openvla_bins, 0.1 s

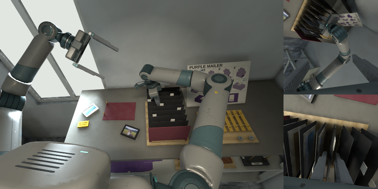R 110 58 972, 31 67 68, -2 -71 70, 23. L -147 -141 680, 87 44 23, 44 -90 3, 128. Base. Camera 907, -6 -67 -74

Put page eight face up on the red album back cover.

128 128 128 128 128 128 46 128 128 128 128 128 128 255 128 128 128
